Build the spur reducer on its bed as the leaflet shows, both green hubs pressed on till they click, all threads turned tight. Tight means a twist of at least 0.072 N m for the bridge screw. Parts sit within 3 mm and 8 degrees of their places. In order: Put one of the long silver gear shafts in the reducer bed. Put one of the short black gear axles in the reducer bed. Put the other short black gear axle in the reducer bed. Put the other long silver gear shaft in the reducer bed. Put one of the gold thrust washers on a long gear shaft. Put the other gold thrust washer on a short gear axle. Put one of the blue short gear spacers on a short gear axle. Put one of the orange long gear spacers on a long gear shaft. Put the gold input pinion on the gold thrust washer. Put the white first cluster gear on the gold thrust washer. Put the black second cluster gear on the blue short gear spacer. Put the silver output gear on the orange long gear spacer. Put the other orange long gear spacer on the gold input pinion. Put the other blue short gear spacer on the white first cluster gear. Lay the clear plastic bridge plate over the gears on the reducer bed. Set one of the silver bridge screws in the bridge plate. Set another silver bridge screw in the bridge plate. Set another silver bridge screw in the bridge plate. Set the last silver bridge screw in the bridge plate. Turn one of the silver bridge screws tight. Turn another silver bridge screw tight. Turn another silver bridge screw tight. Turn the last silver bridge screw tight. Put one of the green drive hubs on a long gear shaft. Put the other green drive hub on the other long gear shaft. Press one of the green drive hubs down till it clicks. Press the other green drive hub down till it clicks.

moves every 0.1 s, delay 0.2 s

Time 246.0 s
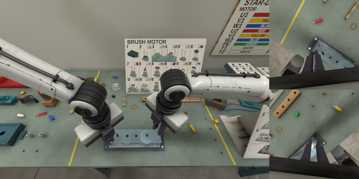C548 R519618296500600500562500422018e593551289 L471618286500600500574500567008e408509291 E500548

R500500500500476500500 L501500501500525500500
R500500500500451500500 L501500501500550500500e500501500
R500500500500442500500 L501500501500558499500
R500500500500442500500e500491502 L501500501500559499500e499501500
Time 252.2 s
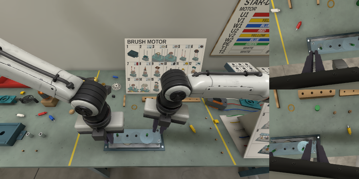C548 R519618296500600501600500490017e594549290 L471617286500600500600500492008e408509291 E500548

R501500500500441499500 L500500500500558500500
R500500500500442499500e499492502 L500500500500559500500e500502500
R500500500500442500500 L500500501500559500500
R500500500500441500500 L500500501500558500500e500501500
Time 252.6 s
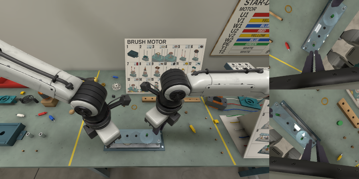C548 R519618296500600500570500572017e593546290 L471617286500600500556500417008e407511291 E500548

R500500500500441500500 L500500501500558500500
R500500500500442500500 L500500501500559500500e499501500
R500500500500442500500 L500500501500559500500
R500500500500441500500e499492501 L500500501500558499500e499499499
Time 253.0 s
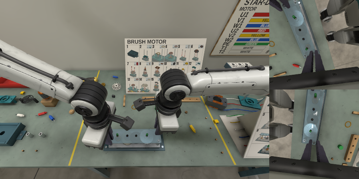C548 R519617296500600500488500599017e593543291 L471617286500600500471500404008e407511291 E500548

R500500501500441500500 L500500501500558499500
R500500501501442500500 L500500501500559500500
R500501500500442500500 L500500501500559500500e500502501
R500500500500441500500 L501500501500558499500
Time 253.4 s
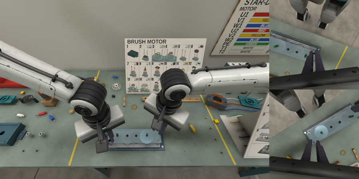C548 R519617296500600500422500562017e593540291 L471617286500600499412500452008e406511291 E500548

R500500500500441500500 L501500501500558499500e499500500
R500500500500442500500 L501500501500559499500
R500500500500446500483 L501500501500555499510
R500500500500466500500e499495501 L501500501500534499509e500499499
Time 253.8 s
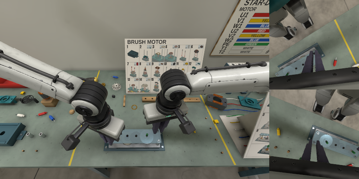C548 R519618296500600500406500467017e593539291 L471618286500600499413500549008e406512292 E500548

R500500500500488500500
hold
hold
L500500500500500500500
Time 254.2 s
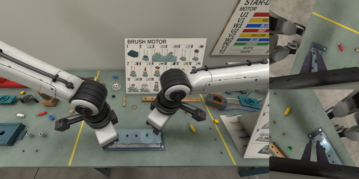C548 R519617296500600500435500424009e593537291 L471617286500600500449500586018e406512291 E500548

R501500501500504500500 L500500500500496500500
R501500501500525500500 L500500500500475500500
R501500501500547500500 L500500500500453500500
R501500501500557500500 L500500500500444500500e501499500
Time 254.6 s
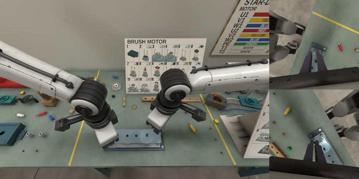C548 R519617296500600500433500426008e593537291 L471617286500600500447500585017e406512291 E500548

R501500500500559500500 L500500500500442501500
R500500500500559500500 L500500500500441501500e502497500
R500500500500559499500 L500500500500441500500
R500500500500559500500e499503500 L500500500501442500500
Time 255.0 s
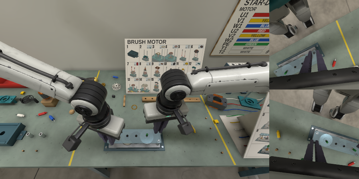C548 R519618296500600500400500495008e593540291 L471618286500600499403500522017e406512292 E500548

R500500500500558500500 L500500500500442500500
R500500500500558500500 L500500500500441500500e502499500
R500500501500558500500 L500500500500441501500
R500500501500559500500e500503500 L500500500500442501500e503497500
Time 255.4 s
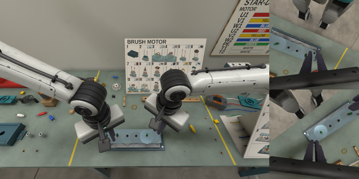C548 R519618296500600500426500567008e593542291 L471617286500600500415500447017e406512291 E500548

R500500501500559500500 L500500500500442500500
R500500501500558500500 L500500500500441500500e501498500
R500500501500559500500 L500500500500441500500
R500500501501559500500 L500501500500442500500e502497500
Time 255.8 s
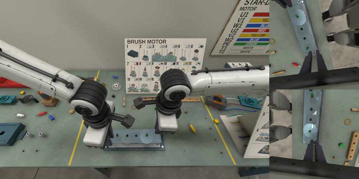C548 R519617296500600500517500599008e593544291 L471617286500600500499500400017e407511291 E500548

R500500501501559500500 L500501500500442500500
R500499502500558501500 L500500500500441500500
R500499502500558501500e501504499 L500500500500441500500e501497499
R500499502501559500500 L500500500500442500500
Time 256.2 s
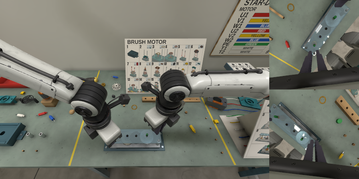C548 R519618296501600500581499558008e593547290 L471618286500600500569500428017e407510291 E500548

R500499502501559500500 L500499500500442500500
R500499502500559500500 L500500500499441500500e501498500
R501499502500555500510 L500500500499445500483
R501499502501534500509 L500500500500466500500
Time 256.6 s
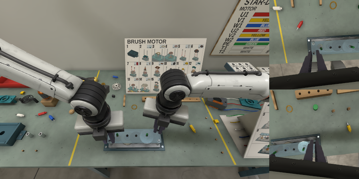C548 R519617296500600500593500463008e593549290 L471617286500600500598500520017e408509291 E500548

hold
hold
R500500500500500500500 L501500501500500500500
hold
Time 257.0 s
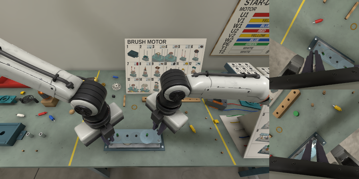C548 R519618296500600500562500421018e594552289 L471617286500600500575500567008e408509291 E500548

hold
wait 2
R500500500500475500500 L501501501500525500500
R500500500500450500500e500491502 L501501501500550499500e500501500
R500500500500442500500 L501501501500558499500
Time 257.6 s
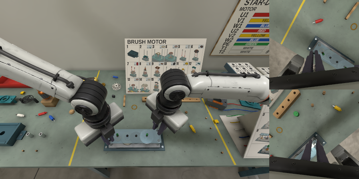C548 R519618296500600500562500421017e593552289 L471617286500600499574501567008e408509291 E500548

R500500500500442500500 L501501500501559499500
R500500500500442499500 L501501500501560500500e500502501
R501500500500441499500 L501501500500560500500
R500500500500441500500e500492501 L501501500499559500500e500501501
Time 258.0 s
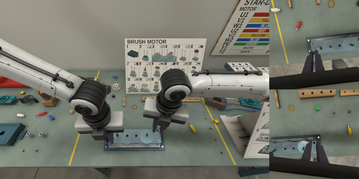C548 R519617296500600500600500491017e594548290 L471617286500600500600500493008e407510291 E500548

R500500500500442500500 L500501501500559499500
R501500500500442499500 L500501501500559499500e499501500
R500500500500441500500 L500501501500559500500
R500500501500441500500 L500501501500559500500
